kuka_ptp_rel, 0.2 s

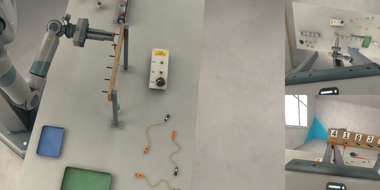R joints 2 3 -59 114 -82 -77 -112, 514 -24 312, 96 -27 1, -27 -96 0, 11. L joints 139 16 -105 84 -44 97 -116, 521 44 764, 0 0 -100, 0 -100 0, 128. Torso joints 931. Base. Camera 464 -933 1652, 10 41 -91, 99 -14 5

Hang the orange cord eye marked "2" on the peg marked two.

R: PTP_REL {A1 -2.32, A2 2.58, A3 -0.77, A4 3.48, A5 -1.06, A6 -0.56, A7 -0.02}
R: GRIP(0.2)
L: PTP_REL {A1 -0.02, A2 -0.10, A3 0.00, A4 -0.16, A5 0.00, A6 0.06, A7 -0.05}
